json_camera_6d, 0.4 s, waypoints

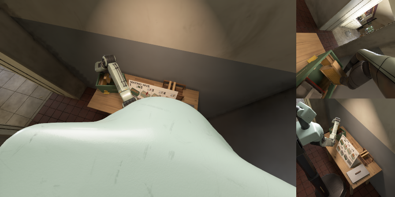R -375 -235 879, 1 -1 100, -100 -2 1, 6, tips 20 39 149, 21 73 150, 9 54 76, -13 52 67. Base. Camera 966, 0 -40 -91
{"arm": {"position": [-0.375, -0.235, 0.879], "rotation": [-0.024, 1.000, 0.006, -1.000, -0.024, 0.011], "gripper": 0.006, "thumb": [0.020, 0.039, 0.149], "index": [0.021, 0.073, 0.150], "middle": [0.009, 0.054, 0.076], "ring": [-0.013, 0.052, 0.067]}, "base": [0.000, 0.000, 0.000]}

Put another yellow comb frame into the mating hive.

{"arm": {"position": [-0.373, -0.205, 0.943], "rotation": [-0.004, 1.000, -0.004, -1.000, -0.004, 0.013], "gripper": 0.000, "thumb": [0.022, 0.046, 0.147], "index": [0.022, 0.066, 0.148], "middle": [0.009, 0.054, 0.076], "ring": [-0.013, 0.052, 0.067]}, "base": [0.000, 0.000, 0.000]}
